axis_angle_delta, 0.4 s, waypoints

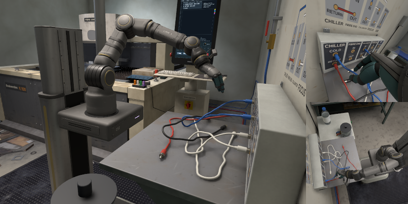R 540 134 149, 40 21 -89, 52 -85 3, 6, tips 13 26 105, 13 53 105, 6 36 62. Base. Camera 633 -671 318, -41 87 -28, 90 44 3

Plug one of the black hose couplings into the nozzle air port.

position: -3.5 -0.5 -3.6; rotation: -0.21 0.13 0.97 32.4; thumb: 0.0 0.0 0.0; index: 0.0 0.1 0.0; middle: 0.0 0.0 0.0
base: 0.0 0.0 0.0
